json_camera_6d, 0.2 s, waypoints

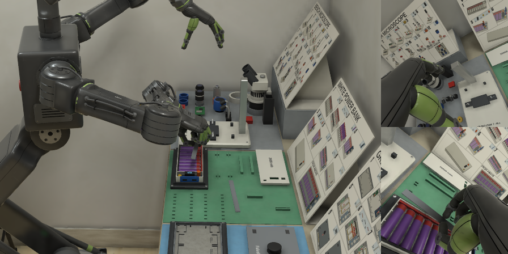R 20 62 1962, 9 89 45, 100 -7 -6, 2, tips 18 34 106, 18 57 109, 6 45 64, -10 42 58, -22 41 52. L 38 -262 2028, -1 90 43, -98 7 -16, 96, tips 15 12 123, 21 -106 124, 4 -106 125, -13 -107 122, -28 -104 102. Base. Camera 1743, 1 -90 -43
{"right": {"position": [0.020, 0.062, 1.962], "rotation": [0.018, -0.451, 0.892, 0.996, -0.073, -0.056], "gripper": 0.002, "thumb": [0.018, 0.034, 0.106], "index": [0.018, 0.057, 0.109], "middle": [0.006, 0.045, 0.064], "ring": [-0.010, 0.042, 0.058], "little": [-0.022, 0.041, 0.052]}, "left": {"position": [0.038, -0.262, 2.028], "rotation": [0.174, 0.421, -0.890, -0.985, 0.067, -0.161], "gripper": 0.096, "thumb": [0.015, 0.012, 0.123], "index": [0.021, -0.106, 0.124], "middle": [0.004, -0.106, 0.125], "ring": [-0.013, -0.107, 0.122], "little": [-0.028, -0.104, 0.102]}, "base": [0.000, 0.000, 0.000]}

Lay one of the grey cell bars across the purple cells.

{"right": {"position": [-0.007, 0.077, 1.969], "rotation": [0.021, -0.421, 0.907, 0.996, -0.068, -0.055], "gripper": 0.000, "thumb": [0.018, 0.037, 0.105], "index": [0.019, 0.053, 0.106], "middle": [0.006, 0.045, 0.064], "ring": [-0.010, 0.041, 0.058], "little": [-0.021, 0.041, 0.052]}, "left": {"position": [0.038, -0.262, 2.029], "rotation": [0.174, 0.421, -0.890, -0.985, 0.068, -0.161], "gripper": 0.096, "thumb": [0.015, 0.012, 0.123], "index": [0.021, -0.106, 0.124], "middle": [0.004, -0.106, 0.125], "ring": [-0.013, -0.107, 0.122], "little": [-0.028, -0.104, 0.102]}, "base": [0.000, 0.000, 0.000]}
